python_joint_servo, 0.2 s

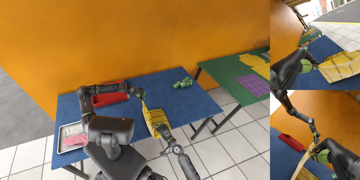R joints 33 57 -53 127 116 -13 -57, 378 -26 994, 26 73 -64, 22 60 77, 0, tips 15 50 122, 24 56 127, 2 49 126, -12 47 122, -28 49 109. L joints 92 68 -89 114 85 -40 21, 503 193 1036, 13 -28 -95, -84 48 -26, 0, tips 13 -43 125, 22 -51 126, 6 -52 127, -13 -47 122, -28 -49 110. Torso joints 415. Base. Camera -52 -202 1909, 51 44 -74, 64 -77 -2
right.servo_j([0.575, 0.997, -0.932, 2.219, 2.027, -0.227, -0.988])
right.gripper.move(0.000)
right.move_thumb(0.015, 0.050, 0.122)
right.move_index(0.024, 0.056, 0.127)
right.move_middle(0.002, 0.049, 0.126)
right.move_ring(-0.012, 0.047, 0.122)
right.move_little(-0.028, 0.049, 0.109)
left.servo_j([1.610, 1.185, -1.552, 1.984, 1.484, -0.698, 0.367])
left.gripper.move(0.000)
left.move_thumb(0.013, -0.043, 0.125)
left.move_index(0.022, -0.051, 0.126)
left.move_middle(0.006, -0.052, 0.127)
left.move_ring(-0.013, -0.047, 0.122)
left.move_little(-0.028, -0.049, 0.110)
torso.move(0.415)
base.move(0.000, 0.000, 0.000)

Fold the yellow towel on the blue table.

right.servo_j([0.547, 0.988, -0.965, 2.233, 1.987, -0.190, -0.996])
right.move_thumb(0.020, 0.078, 0.106)
right.move_index(0.019, 0.032, 0.116)
right.move_middle(0.005, 0.037, 0.119)
right.move_ring(-0.012, 0.048, 0.122)
right.move_little(-0.028, 0.050, 0.109)
left.servo_j([1.585, 1.223, -1.560, 2.014, 1.474, -0.680, 0.359])
left.move_thumb(0.020, -0.083, 0.104)
left.move_index(0.018, -0.028, 0.114)
left.move_middle(0.005, -0.039, 0.119)
